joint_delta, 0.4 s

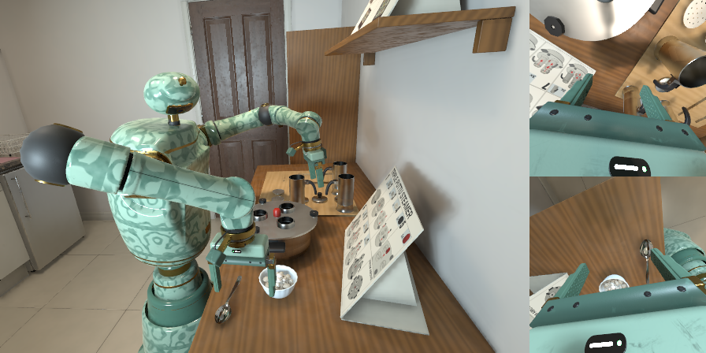R joints 7 118 -11 124 -94 74 -76, 364 -421 961, 0 0 -100, -99 10 0, 110. L joints 116 22 -101 85 -114 101 44, 563 95 1012, 13 2 -99, -22 98 -1, 84. Torso joints 276. Base. Camera 474 -916 1388, -10 94 -33, 99 8 -6

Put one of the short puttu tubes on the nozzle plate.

L485503468320476474447500 B500500500
